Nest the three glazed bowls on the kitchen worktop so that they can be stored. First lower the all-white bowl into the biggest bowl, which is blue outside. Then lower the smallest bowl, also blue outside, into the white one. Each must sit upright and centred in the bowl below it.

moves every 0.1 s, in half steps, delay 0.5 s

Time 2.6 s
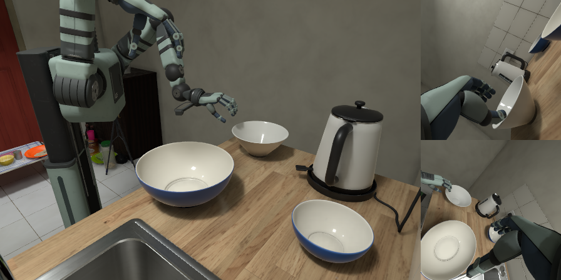C526 R471519395500600499600500508081t513490603i518589604m503590605r489590602e416476443 L515580464567571477442569543037t513486604i518436606m504436605r490435602e453506525

L507518496t500495500i500506500m500505500r500505500e517524501
L517534492501500499500i500506500r500505500e527540503
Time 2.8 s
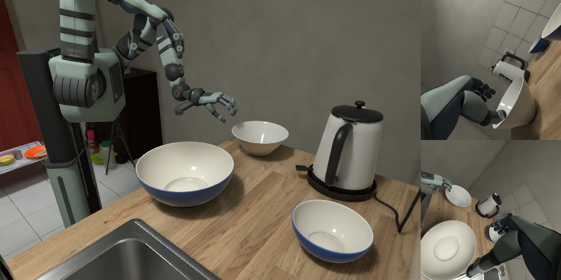C526 R471519395500600499600500508081t513490603i518589604m503590605r489590602e416476443 L515580464567571477442569543037t513486604i518436606m504436605r490435602e453506525

L523546490t500496500i500506500m500505500r500505500e532554503
L522550491t500496500i500506500m500505500r500505500e531556502
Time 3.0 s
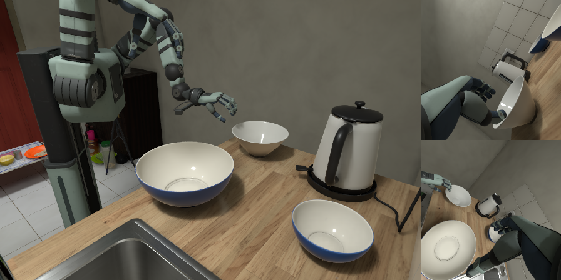C526 R470519395500600499600500508081t513490603i518589604m503590605r489590602e416476443 L515580464567571477442569543037t513486604i518436606m504436605r490435602e453506525

L519542494i500506500m500505500r500505500e524548500
L513528496t500496500i500506500m500505500r500505500e516534499
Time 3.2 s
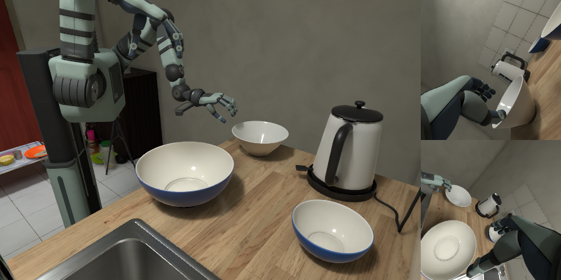C526 R470519395500600499600500508081t513490603i518589604m503590605r489590602e416476443 L515581464567571477442569543037t513485604i518437606m504436605r490436602e453507525

L507516499t500496500i500507500m500505500r500505500e511524501
L501506501t500496500i500507499m500505500r500505500
